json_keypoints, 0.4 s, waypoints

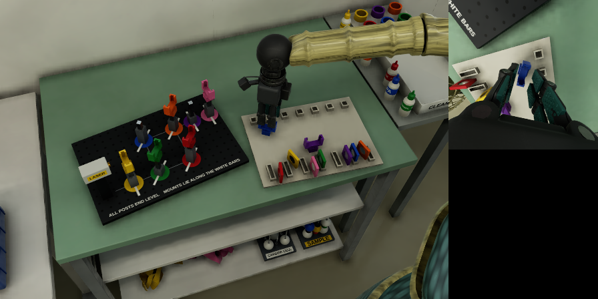R 730 -136 884, 0 0 -100, 67 -75 0, 30. Camera 82 354 1849, 51 -27 -81, -49 -87 -1
{"arm": {"points": [730.8, -135.3, 1003.6, 713.8, -117.3, 883.5, 746.8, -154.4, 883.6]}}

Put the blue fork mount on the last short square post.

{"arm": {"points": [731.1, -135.7, 968.0, 714.1, -117.7, 848.0, 747.2, -154.8, 848.0]}}
